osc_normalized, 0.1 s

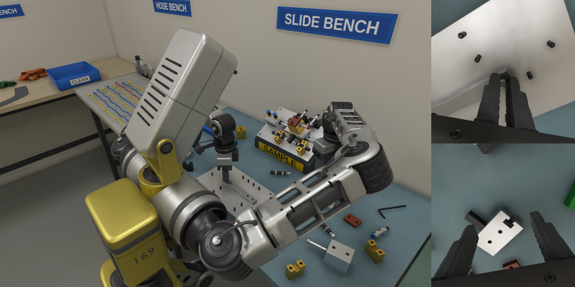R 540 -140 87, 0 0 -100, 95 -32 0, 62. L 305 97 45, 0 1 -100, 66 75 0, 9. Base. Camera -136 -461 659, 49 67 -55, 78 -62 -6

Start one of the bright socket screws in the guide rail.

[0.000, 0.000, 0.000, 0.000, 0.000, 0.000, -0.13, 0.002, 0.003, -0.001, -0.004, -0.001, -0.356, 1.00, 0.000, 0.000, 0.000]
